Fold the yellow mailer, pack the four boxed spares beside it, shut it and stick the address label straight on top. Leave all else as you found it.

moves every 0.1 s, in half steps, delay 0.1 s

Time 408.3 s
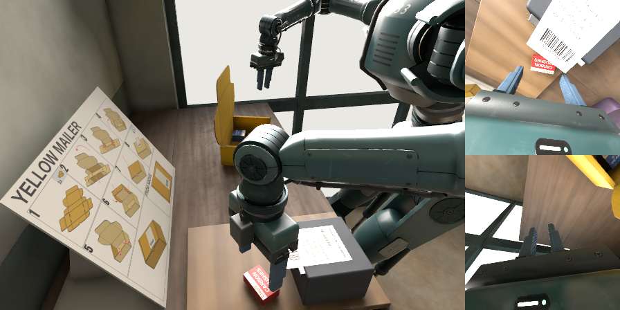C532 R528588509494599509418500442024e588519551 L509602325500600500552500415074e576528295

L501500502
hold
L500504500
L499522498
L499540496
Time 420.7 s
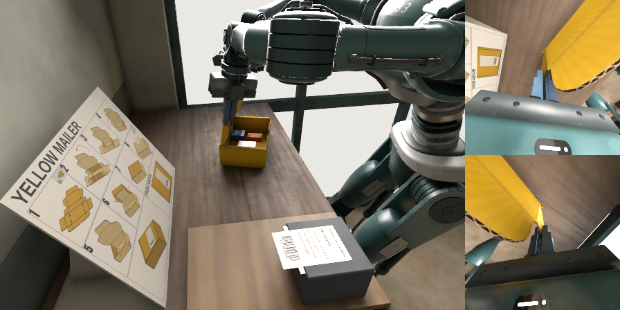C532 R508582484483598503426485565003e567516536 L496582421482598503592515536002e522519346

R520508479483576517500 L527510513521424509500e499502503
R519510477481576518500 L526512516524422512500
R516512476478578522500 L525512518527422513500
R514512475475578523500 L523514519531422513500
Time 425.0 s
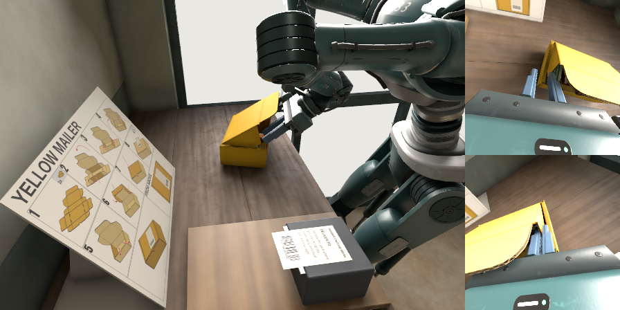C532 R520597473418555515524509597003e551509510 L520592417431571512509492599022e520520354

L494450490486506443500e531464427
L511410500485512446500e526472446
L521402509486516450500
L522422532488514460500
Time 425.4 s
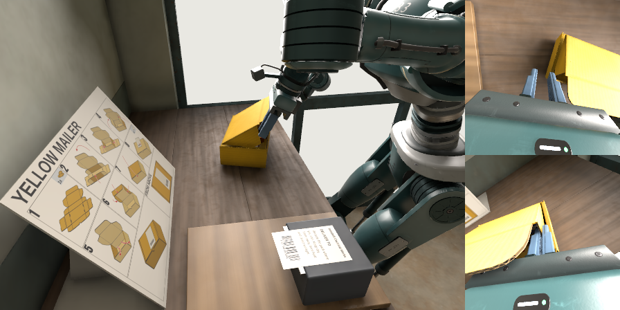C532 R520597473418555515524509597003e551509510 L518583413464593506511497599022e526513338

L523458568492508475500
L523490594
L522508599
L521514580
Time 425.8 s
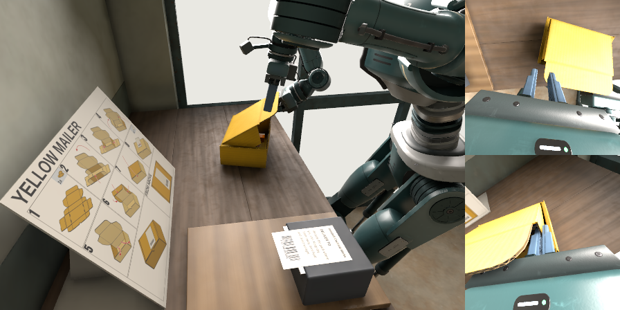C532 R520597473418555515524509597003e551509510 L523573425483598503517500598022e523507350

L521522541
L517524510502500499500
L510516498
L504506499
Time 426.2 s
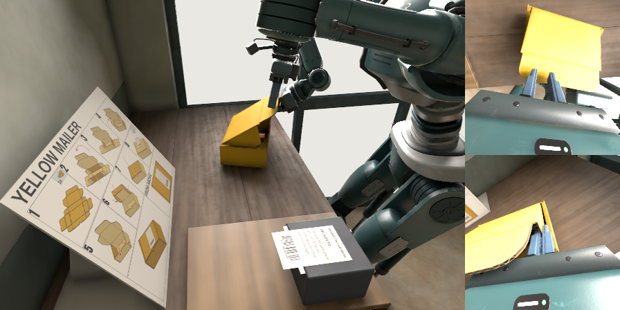C532 R520597473418555515524509597003e551509510 L527577436483598503517500599022e520509362

hold
hold
R498500501500500500511
hold
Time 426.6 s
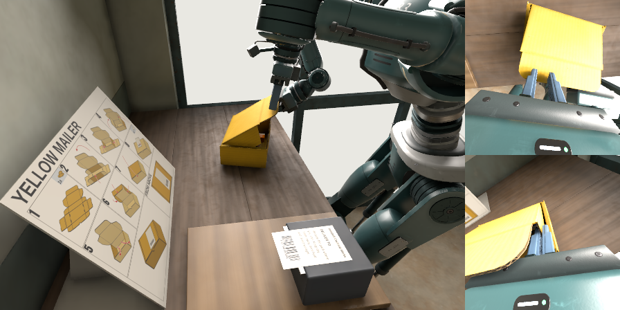C532 R520597473417554515524509597003e551509510 L527577436483598503517500599022e520509362

hold
hold
R502498499
R516490496499500498500e504500511
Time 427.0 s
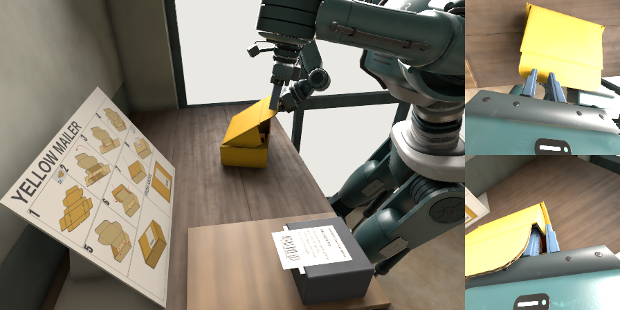C532 R520597474417554515524509597014e551509510 L527577436483598503517500598022e520509362

R532478494499500496500e511502528
R542472496498500490500e520498546
R542468503495500483500e533488556 L500502500
R534476525496500474500e556482581
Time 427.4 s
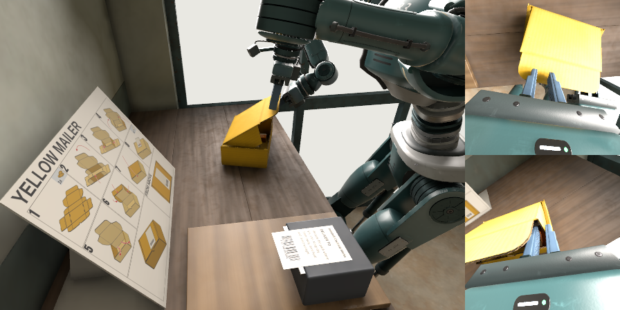C532 R527593473421559515524508597014e553509515 L527577436483598503517500598022e520509362

R525488552495500465500e584482608 Le503494503
R508502557494500457500e594486605
R492510544491500450500e578490576
R466504522478494451500e566488551
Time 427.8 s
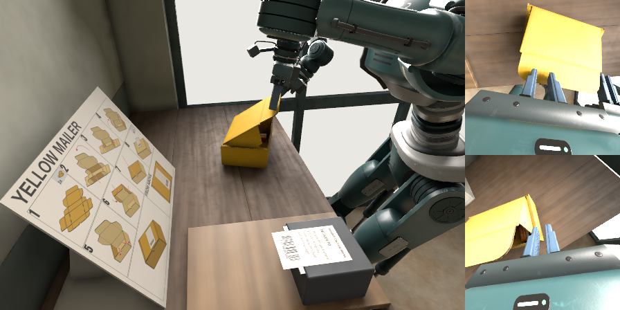C532 R531591482439578512526506596014e568505534 L527577436483598503517500599022e521508362

R442492506466486458500e554486537
R428482499459482467500e538508530
R426478497456480470500e519542527
R428478499455480468500e499570520
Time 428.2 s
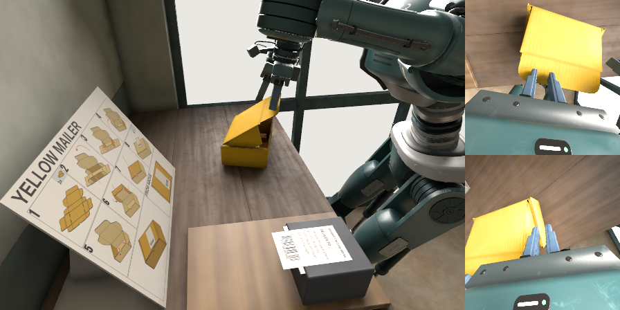C532 R519590483465593487521522595014e579504543 L527577436483598503517500599022e521509362

R431480493458480470500e478586504
R431486474461482473500e450576477
R436496448467486477500 L502506499
R446506418480492487500 L509518496
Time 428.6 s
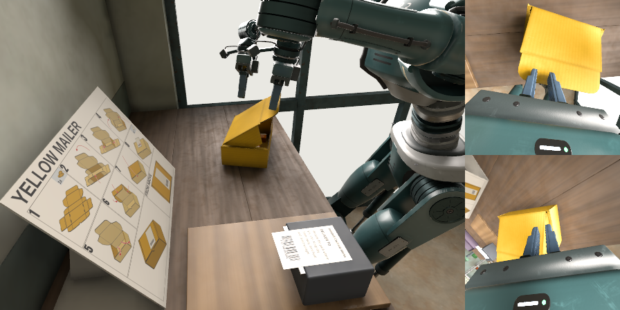C532 R504586480488589456516545588014e575520543 L527577436483598503517500599022e521508362

R455516399 L515530494
R461522391 L517534493
R462522390 L517534495
R467526397 L516536496
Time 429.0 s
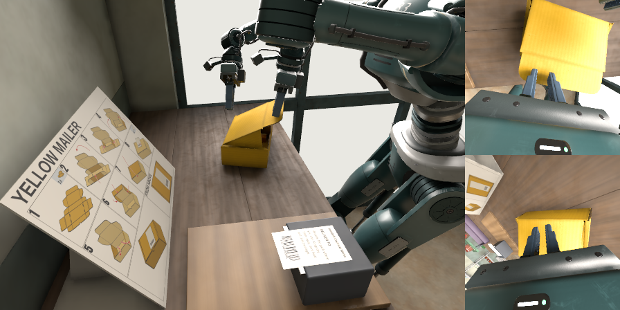C532 R495589459493587451516550585014e561525530 L530583435483598503517500599022e520511362

R474530407 L514534498
R481536426 L512534497
R490540448498500501500 L510536498
R497542475 L508536499
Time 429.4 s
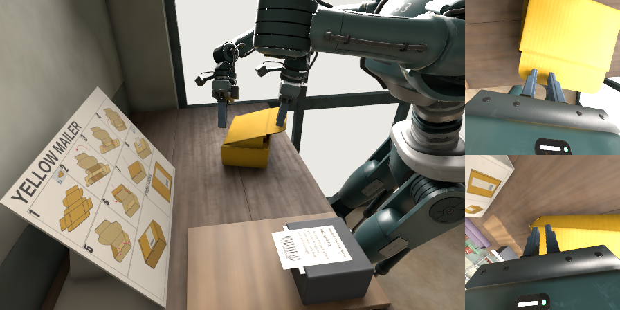C532 R490596442493587451516549585014e551529514 L533590434483598503517500598022e519515364

R500538494 L508538499
R499522503 L506540500
L504544500
L500542500500500504500e498516516
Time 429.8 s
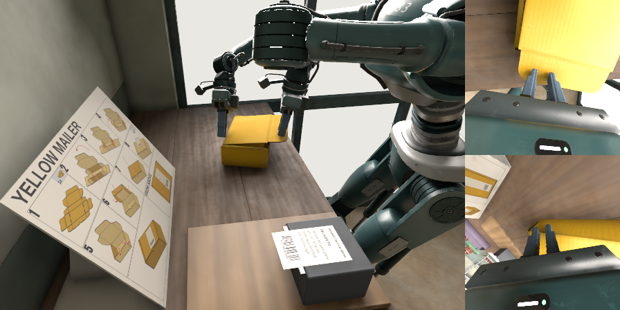C532 R490601440492586450516550585013e550533511 L534598434483598503517500598022e519519365

L496540501502500510500
L490534502503500512500
L486530502503500512500
R500508500502500499500 L482530503502500510500
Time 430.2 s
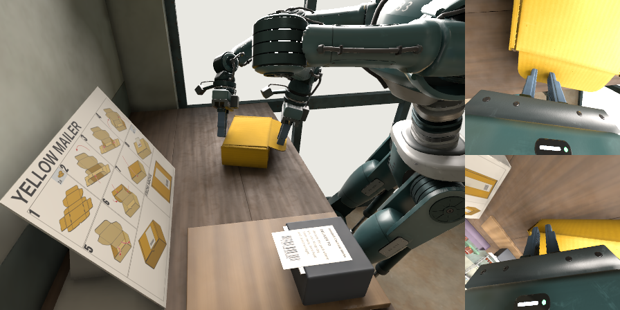C532 R490601440492586450516550585013e550533511 L534605434476597504517500598022e518523368

L480528504501500508500
L484522502
L492520501499498503500
L514518497
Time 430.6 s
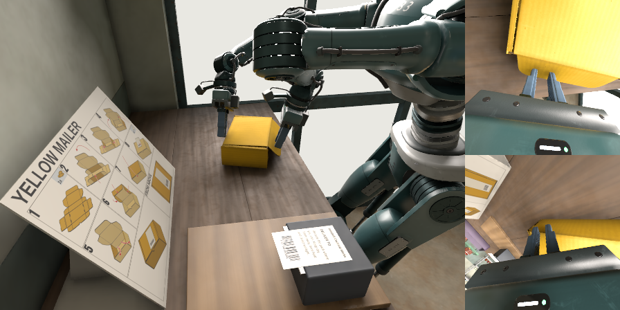C532 R490601440492587451516550585013e550533511 L532607434471596505518500598022e518525369

R500502500 L538514493499502498500
R500482500 L550508491497512497500
R496466501e500488504 L546498492494530496500e501488513
R483470505e495482493 L535490495487560494500e500466506
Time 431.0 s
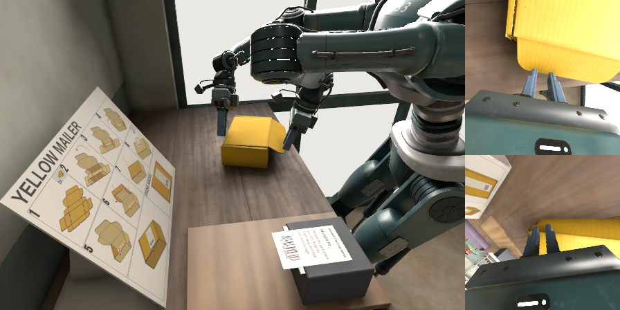C532 R490599440493587451516550585014e550532511 L540608433471596506523501597022e518527371

R473496507 L521484498482586492500e503456497
R475520503 L514482498479600491500e505452496
R490540502 L514486498479602491500e506454498
R498540501 L514484498477602492500e504454505
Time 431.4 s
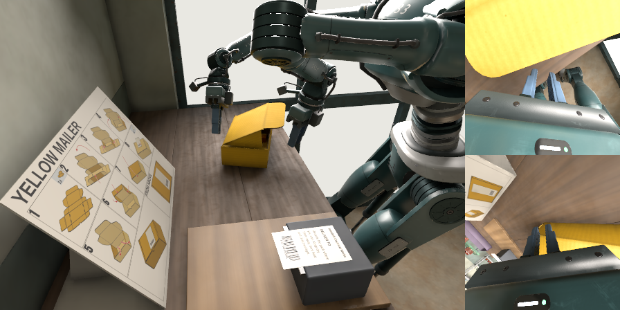C532 R485600441493587451516550585014e549532509 L544605432481598508575509566022e519519372

R508536499 L514486497477602492500e506462509
R512520497 L512484497480598493500e506466509
R514510498 L511488496484586493500e507476508
L507490497490554496500
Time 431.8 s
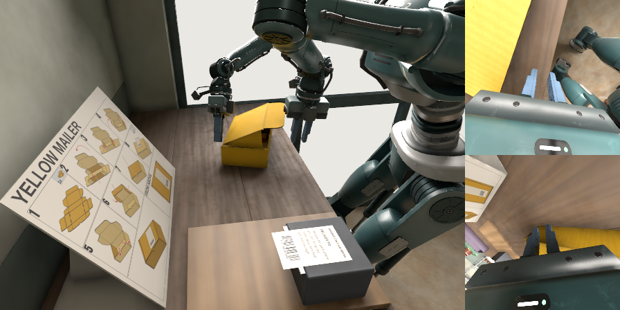C532 R487606440493587451516550585014e549535508 L547602432491600503600509500022e520510373

L504496499495524498500
hold
hold
hold
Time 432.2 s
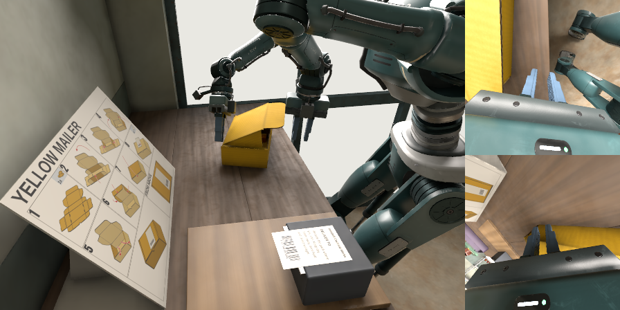C532 R488605440492587451516550585014e549535509 L548601432493600501598507483022e520508374

hold
hold
R500502500
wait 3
L492486501
L486472503
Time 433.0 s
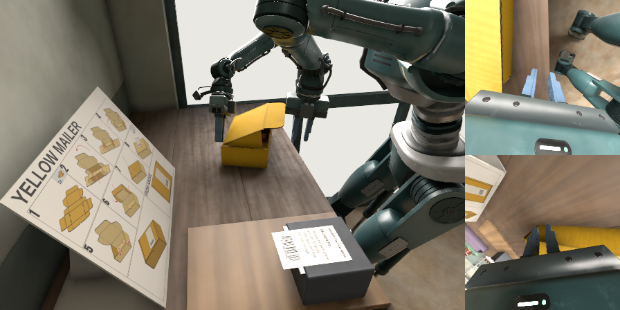C532 R488606440493587451516550585014e549535509 L548601432493600501598507483022e520508374

L484464504
L486466502
L484464502
L482466503
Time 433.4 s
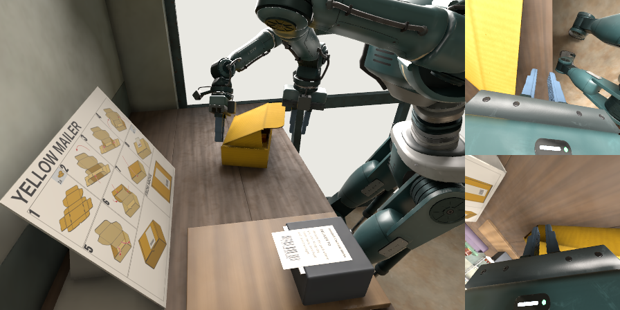C532 R488606440493587451516550585014e549535509 L545595432493600501598507483022e521505371

L476478505
L473496507
L470516506499500503500
L469530504500500504500
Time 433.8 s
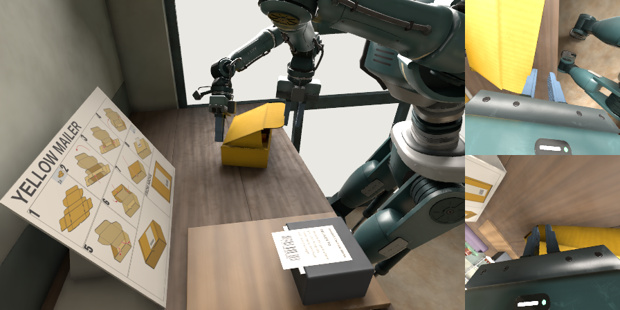C532 R488606440492587451516550585014e549535509 L540590433493600502598507483022e522503368

L469540504500500506500
L465542505502500510500
L466538507503498512500
L470530506503498512500e497508514
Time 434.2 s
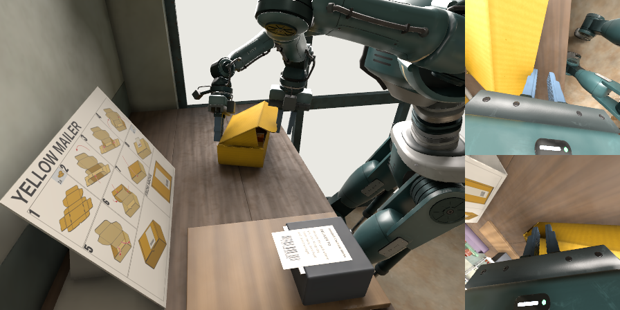C532 R487605441491587451516550585014e549535509 L535597434490599502598511482021e521507370

L469518504503498512500
L465506505502500514500
L465502505502500514500
L472502505503500512500
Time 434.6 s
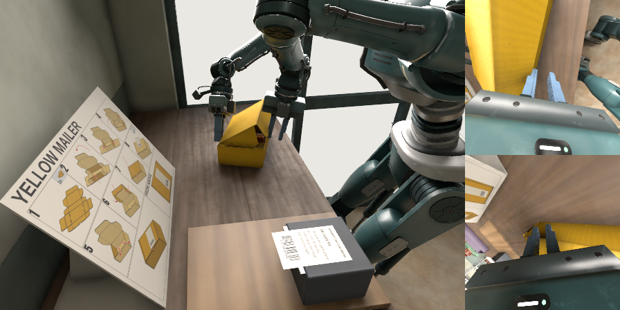C532 R487605440492587451516550585014e549535509 L529602435481598503597519483022e520508372

L482504503
L489508500
L496518500
R504500499 L500528500
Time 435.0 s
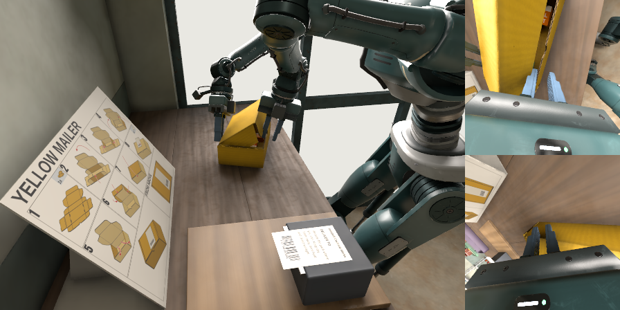C532 R487605440492587451516550585014e549535509 L525602436477597504596524483022e520509373

R498494501 L502532499
R494484500 L502528499
R492460501 L500518500
R500440500 L502510499
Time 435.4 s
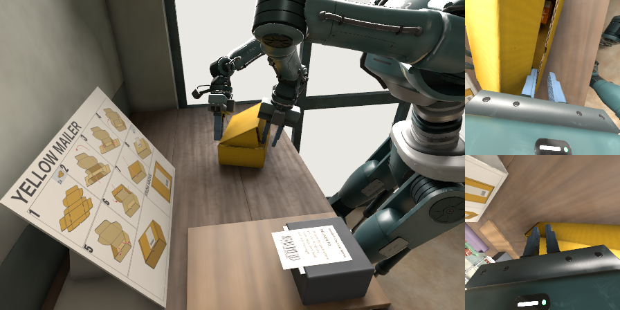C532 R487604441492587451516550585014e549535509 L525608436476597504595524483023e519512374

R517430506
R542434513
R576454517
R597478515
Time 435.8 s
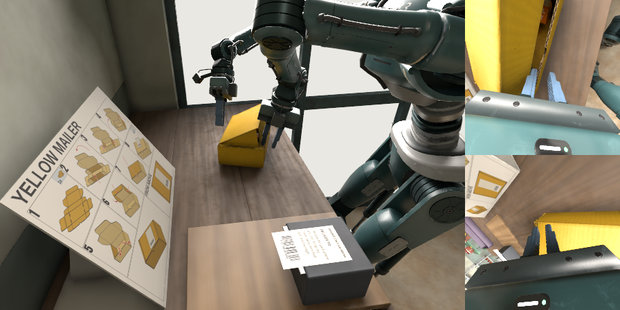C532 R490591442492587451516550585014e551526514 L525608436476597505595525483023e519513374

R580502507
R547516498
R522522496 L502502499
R512522497 L504500499
